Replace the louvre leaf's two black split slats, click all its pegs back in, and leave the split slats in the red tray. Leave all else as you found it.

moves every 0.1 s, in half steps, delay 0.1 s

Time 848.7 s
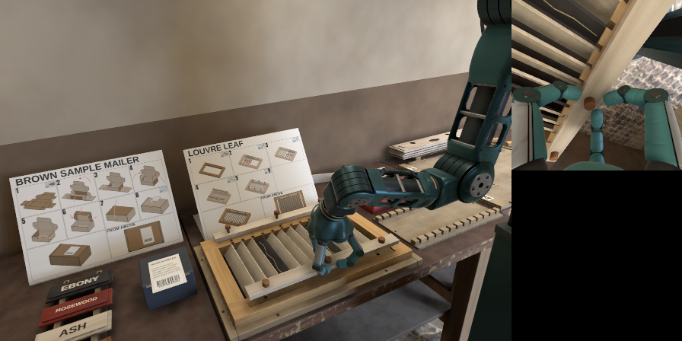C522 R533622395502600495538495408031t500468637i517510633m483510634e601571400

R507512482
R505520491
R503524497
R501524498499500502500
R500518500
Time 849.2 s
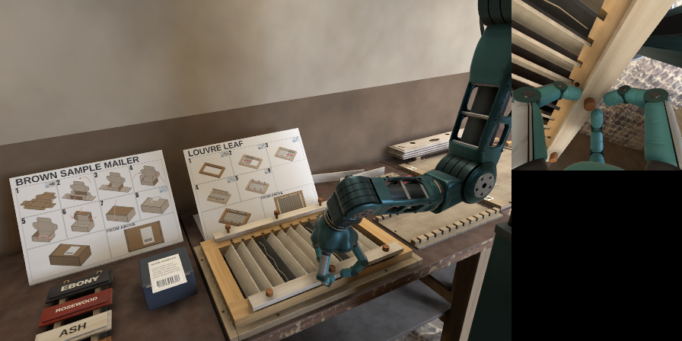C522 R534626392502600495538495408031t500468637i517510633m483510634e602571399

R500514500
hold
hold
hold
hold
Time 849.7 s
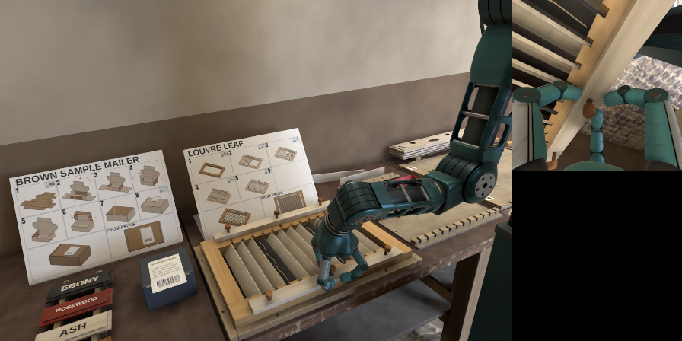C522 R534628392501600495538495408031t500468637i517510633m483510634e603571399

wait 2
Rt500512495m506497496
Rt500508497i499500500m501500500
Rt500502500i508504504m492504504
R500502500t500499500i512507505m487507505
Ri513508505m487508505
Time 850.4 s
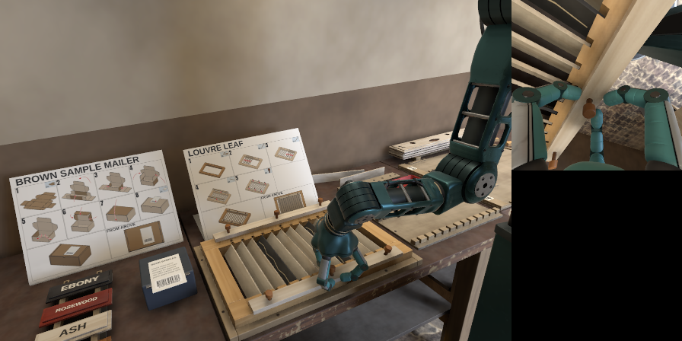C522 R534628392501600495538495408033t500467638i518511634m482510635e603571399

Rt500498501m491505503
Rt500499502i503502501m497502501
hold
R502496501
R500488500i499500500m501499500
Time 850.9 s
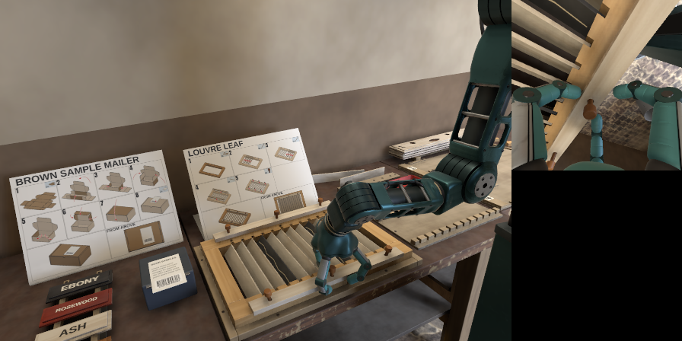C522 R534629392501600495538495408054t500466639i530518639m469518639e603571399

R500474500
R497456500
R494446501497504503500
R483448496491516511500
R468456489482532519500
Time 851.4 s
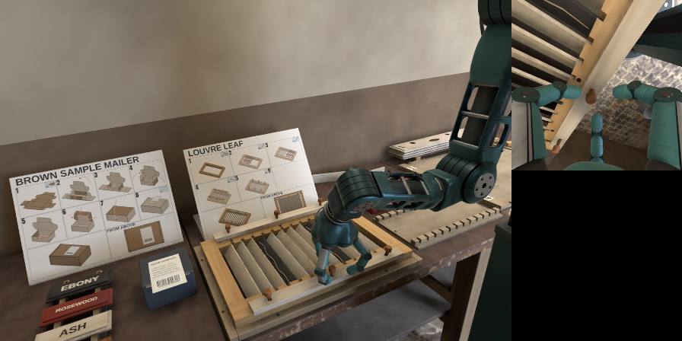C522 R534621392500600494537494407052t500466640i530517639m470517639e602571399

R446468484467550530500
R430478484457566537500
R424486489448574537500
R426488498448578532500
R433488515453586526500
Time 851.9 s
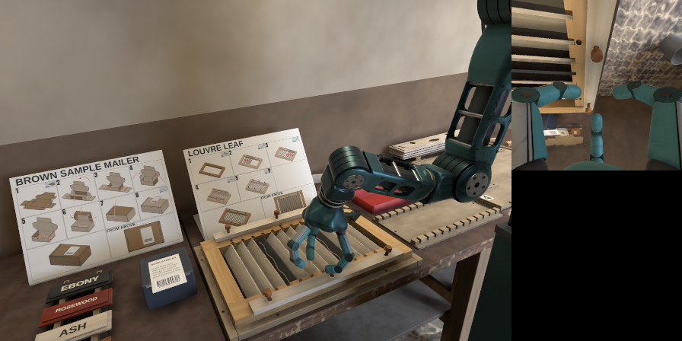C522 R519613388467590472496470405052t500466640i530517639m470517639e600571400

R442488530455590520500
R450492542456592518500
R453494550453590519500
R455494551448586522500
R455494551444582524500
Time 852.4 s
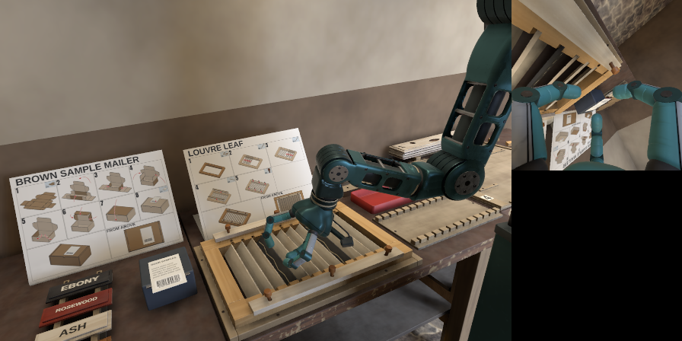C522 R503610395430569481446432451052t500466640i530517639m470517639e598570402

R462496552438578521500
R471496554433574518500
R487500554432572506500
R501502552429572495500
R512504551429572488500
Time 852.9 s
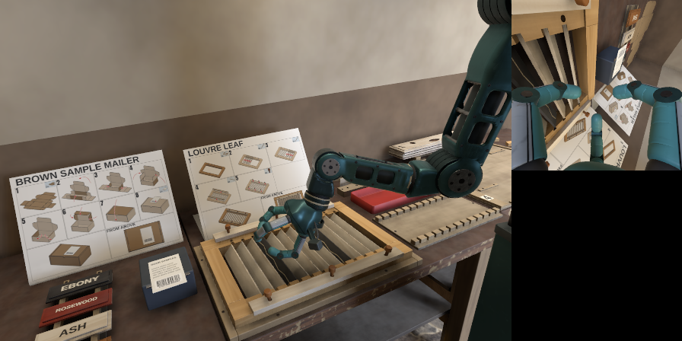C522 R494608410415553503451420534052t500466640i530517639m470517639e599571406

R515504551432574485500
R517506551435578485500
R519506549438582487500
R519508547441584493500
R518508541441582495500
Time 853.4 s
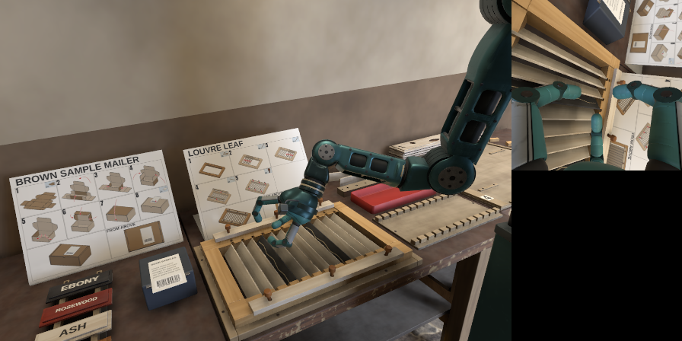C522 R498610423431570521492464593052t500466640i530517639m470517639e599571409

R520514529437578494500
R521518515430570494500
R519522503423566493500
R518522497421562492500
R516522493424558489500
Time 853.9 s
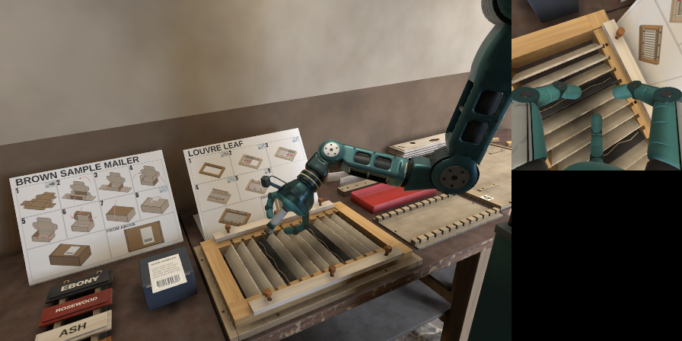C522 R503614429450586514554519582052t500466640i530517639m470517639e602571410

R515520492431552487500
R511514493448538488500
R507508495468524492500
R504504498485512496500
hold
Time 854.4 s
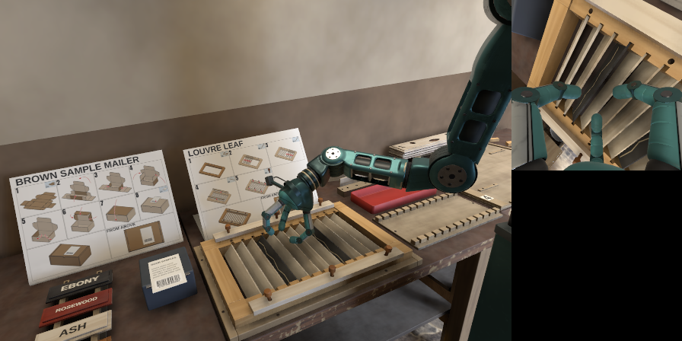C522 R506619427459590484582544536052t500466640i530517639m470517639e602571411

hold
Rt500498503i496498502m504498502
Rt500507506i500500504m499501504
Rt500505508i502501504m497501504
Rt500505507i504502504m495503504
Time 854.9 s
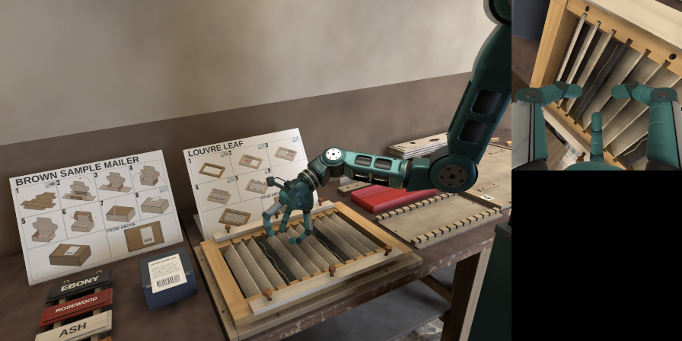C522 R507619427459590483583544534049t500469644i529517642m471517642e603571411

Rt500508505i505503504m495503504
Rt500510502i505503503m495503503
Rt500512501i505503503m495503503
Rt500511500i504503503m495503503
Rt500509501i504502503m496502503
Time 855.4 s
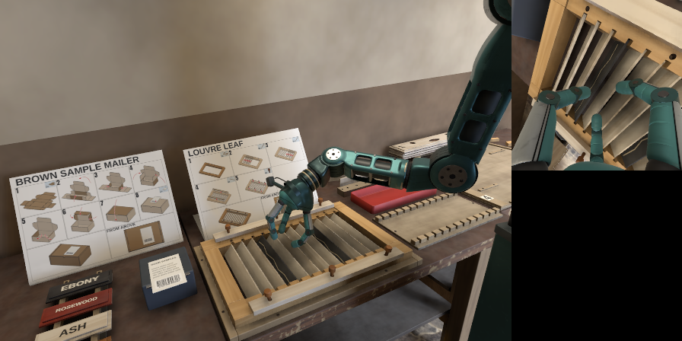C522 R507619427459590483583544534052t500482651i536521647m463521648e603571411

Rt500510500i504502503m496502503
Rt500509499i504502502m496502502
Rt500506499i505503502m495503502
R498502499i504502502
R493510496m498501501
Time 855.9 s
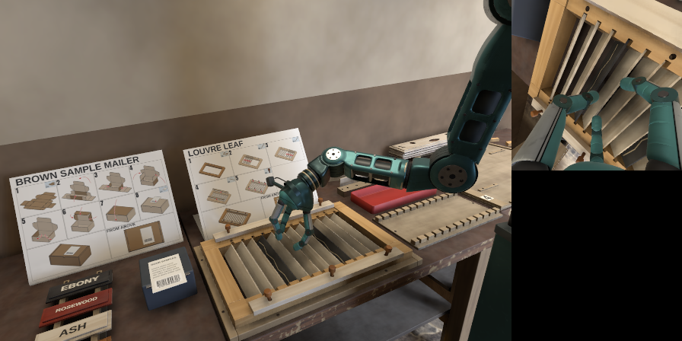C522 R507619427459590483583544534054t500495651i543525652m456525652e603571411

R485520496
R480528493
R477532494
R478532492
R482528493
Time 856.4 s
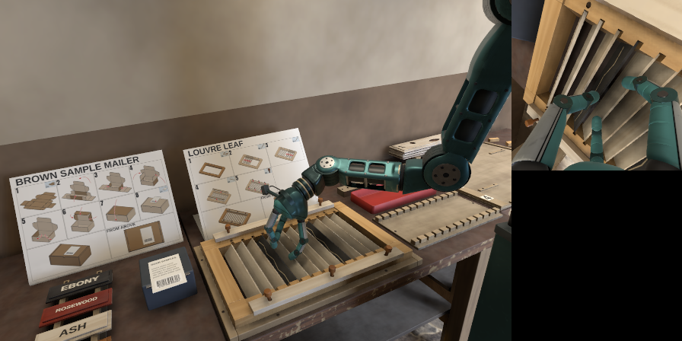C522 R502625425459590483583544534056t500496651i545526653m455526653e599570412

R485522493
R485518493
R487516494
R490514497i501501500
R494508498
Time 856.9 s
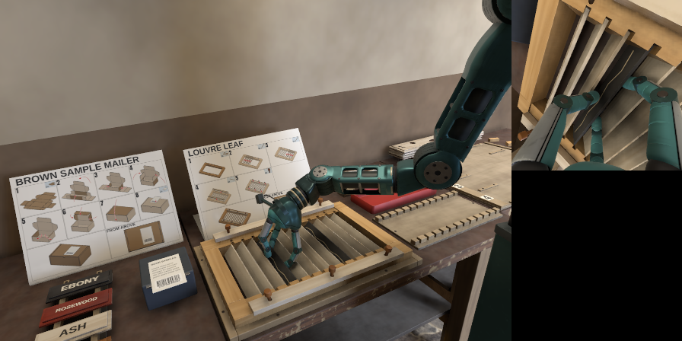C522 R498630424459590483583544534056t500496651i545526653m455526653e595569413

R498504499
Rt500497501i502501500
R500502500500500500500t500496501m499500499
Rt500508494i495497499m506497499
Rt500518486i491495499m510494499
Ri488493499m512493500
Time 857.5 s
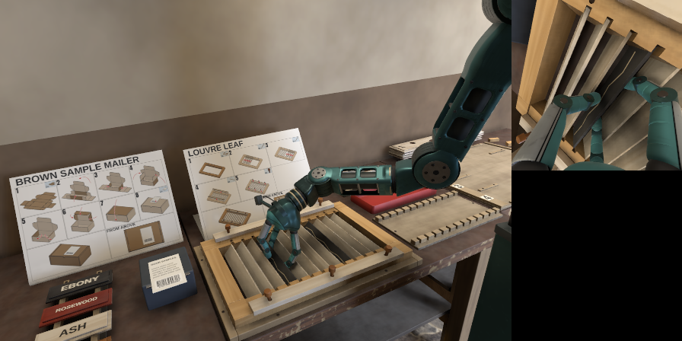C522 R498631423459590484583544534050t500501646i543525652m458524652e594569413

Ri489493499m511494500
Rt500508493i490494500
Ri491495500m508495500
Ri494497500m505497499
Ri497498500m503499499
Ri499499499m500500498
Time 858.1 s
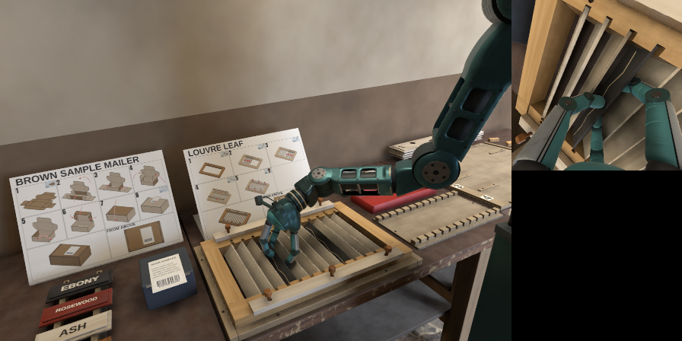C522 R498631424459590483583544534045t500505643i537522653m462522653e594569413

Ri501501498m499501498
hold
hold
R503498500
R506494502
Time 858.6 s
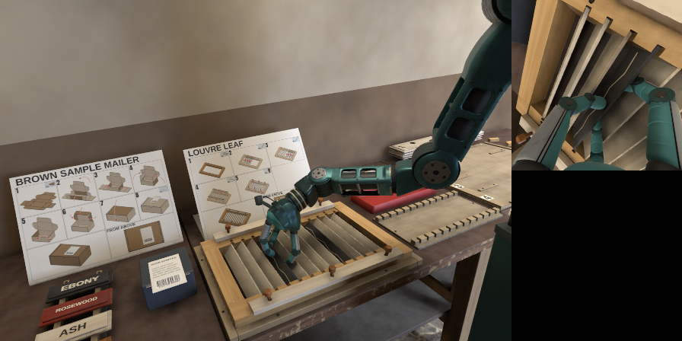C522 R498631424459590483583544534050t500507642i540523652m460523651e594569413

R512488505
R516484506
R519478508
R524474509
R525472510
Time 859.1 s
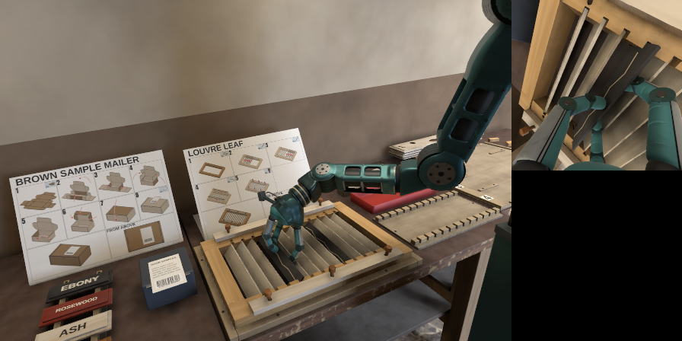C522 R501628425459590483583544534051t500507641i541523652m459523651e597570412

R524472509
R522468511
R524460509
R532450511501504498500
R543444515500510497500
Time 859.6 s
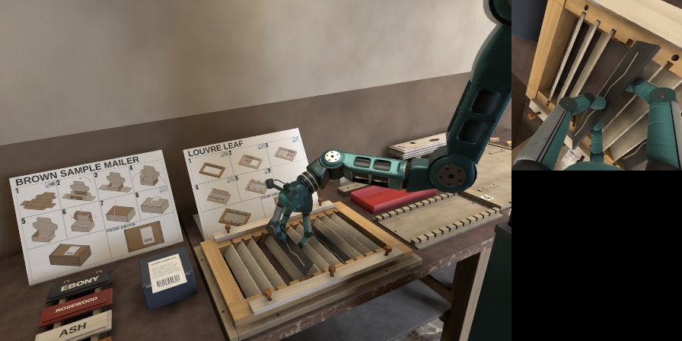C522 R507619427459590483583544534051t500507642i541523652m459524651e603571411

R561444520499518494500
R580446525501526493500
R595454532502532491500
R601462537500534490500
R605476543500536490500
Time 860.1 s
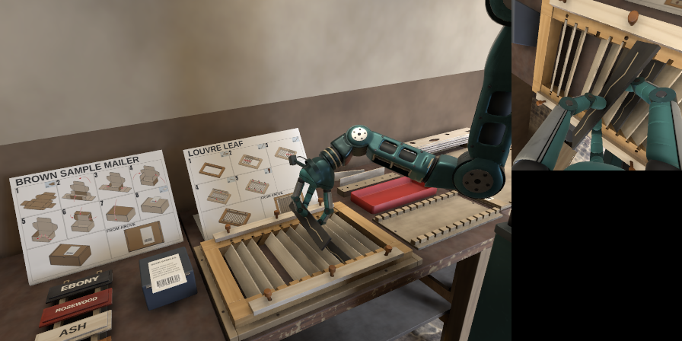C522 R524605433461592491590540519051t500507642i541524652m459524651e615572404

R604488547500538490500
R604496550499540492500
R604500553501540493500
R602502559501538493500
R600500565502538494500
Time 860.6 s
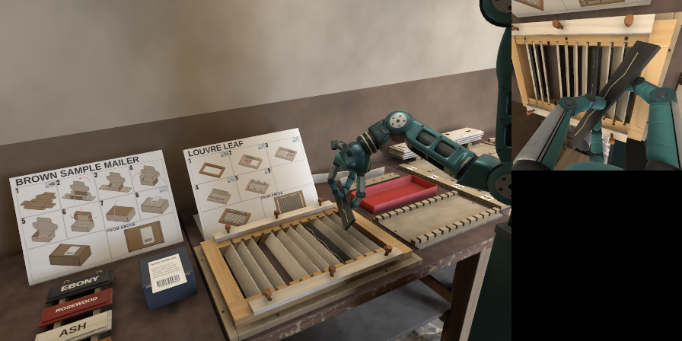C522 R551602446466594503593534487052t500507641i541524652m459524651e625571390

R596500569503538497500
R595502571504538498500
R594502575503540500500
R592502577504540501500
R590502580509542502500
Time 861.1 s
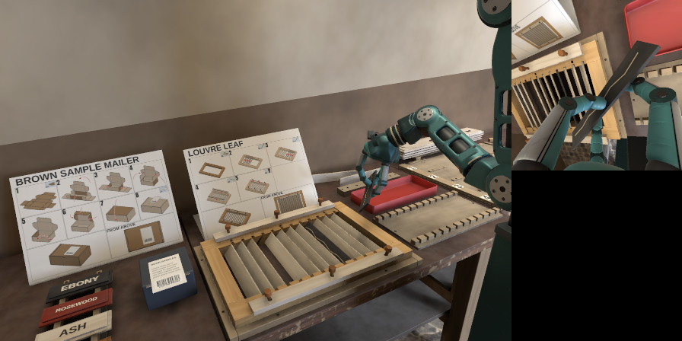C522 R576601463470594515584533457051t500507641i541524652m459524651e619570384

R586504582512544505500
R583508582513546506500
R582512583515546507500
R577522585514542509500
R572536586514538509500
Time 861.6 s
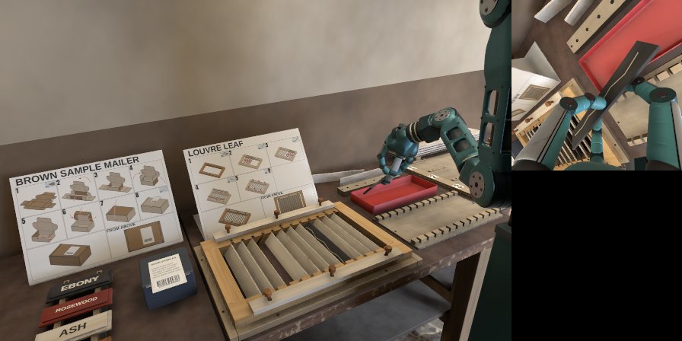C522 R598603484474590534560543432051t500507642i541524652m459524651e613571388

R565546585511536509500
R557552576509532508500
R542544559506524505500
R528530539505516504500
R515514520
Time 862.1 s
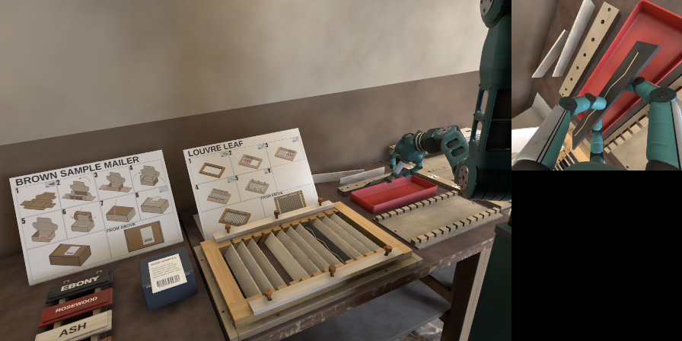C522 R613613503479585547535552422052t500507641i541524652m459524651e614572398

R508506506
hold
hold
hold
R505510509
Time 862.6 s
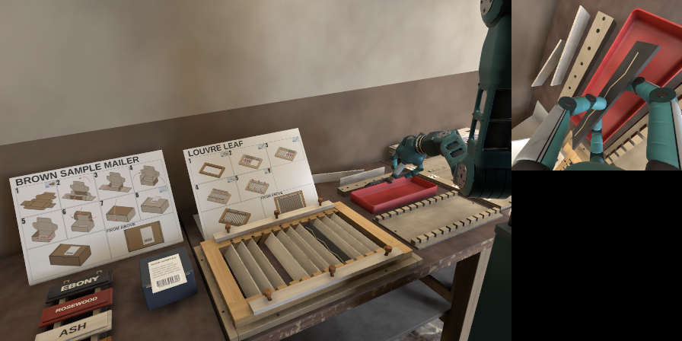C522 R615615506480585549532553422052t500507641i541524652m459524651e615572400

R513522519
R515540520
R511552515
R505554507500502500500
R502546501
